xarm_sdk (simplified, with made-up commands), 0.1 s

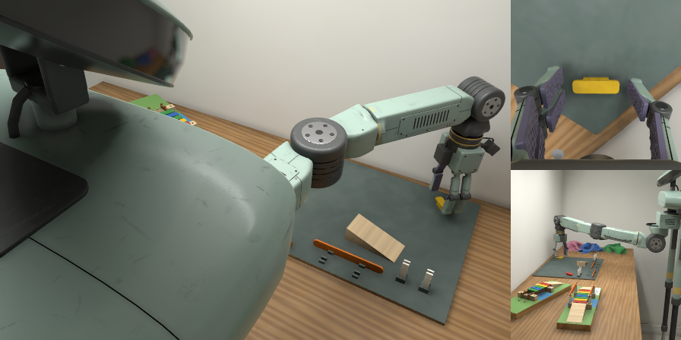R 870 -274 49, 0 0 -100, 78 62 0, 70. Base. Camera -31 -273 693, 71 38 -60, 49 -87 2
arm.set_servo_cartesian([869.5, -274.1, 48.7, -179.9, -0.3, 128.6])
arm.set_gripper_position(493)
base.move(0.0, 0.0, 0.0)

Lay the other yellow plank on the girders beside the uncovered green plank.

arm.set_servo_cartesian([870.9, -274.4, 44.0, -180.1, 0.0, 128.5])
base.move(0.0, -0.3, 0.0)
